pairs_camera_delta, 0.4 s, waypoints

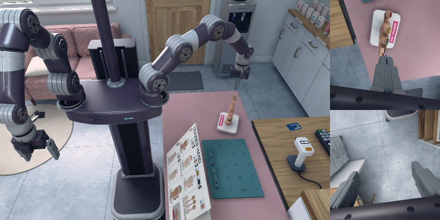R -452 169 834, 3 71 70, 100 -5 1, 94. L 399 -133 1266, 2 71 70, -94 -22 25, 1. Base. Camera 1105, -3 -71 -70

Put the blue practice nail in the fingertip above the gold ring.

R: position x=+0 y=+0 z=+0 rotation rx=+0.0 ry=+0.0 rz=+0.0 | L: position x=+0 y=+5 z=+2 rotation rx=+0.0 ry=+0.2 rz=+0.2 grip=-1 | base forward=+0 left=+0 turn_left=+0.0
